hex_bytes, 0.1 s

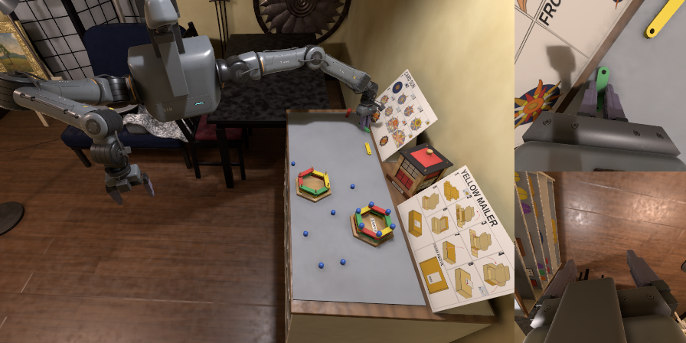R -441 733 556, 0 100 0, -96 0 -28, 94. L 541 978 1180, 8 98 -19, -92 0 -40, 17. Base. Camera 1011, -3 75 66, 100 4 0

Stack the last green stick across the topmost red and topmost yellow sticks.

80080080080080080000085B8637428177FE7A2FFF800800800
